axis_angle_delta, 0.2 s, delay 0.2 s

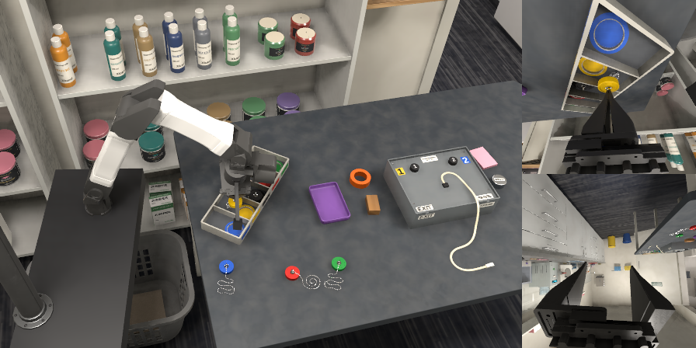R 272 -354 188, 85 5 -52, 2 99 14, 75. L 421 313 70, -4 49 -87, -100 -9 0, 0. Camera 415 -623 1254, 5 65 -76, 100 -4 3

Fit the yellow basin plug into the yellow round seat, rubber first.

right position: 0.0 0.0 0.0
left position: 2.4 -0.8 -1.6; rotation: 0.08 -0.95 0.29 0.2; gripper: 0.0
